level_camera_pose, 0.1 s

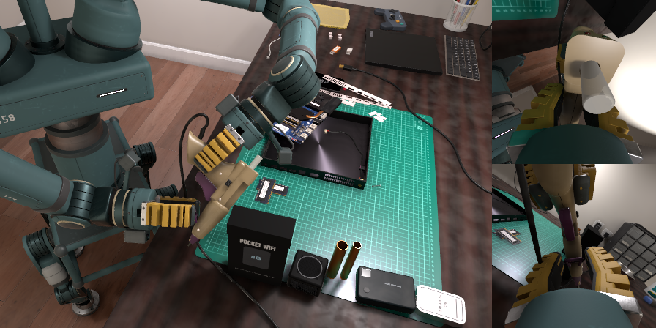R -74 540 416, 100 -1 -6, -6 -66 -75, 34. L -46 473 475, -72 55 -42, -5 -65 -76, 26. Camera 653, 3 71 70, 100 -4 0
R482635354600499494494434425034 L488618369428555458495435424026

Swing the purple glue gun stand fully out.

R481635354600499493494434425039 L489618369428555458495435424006
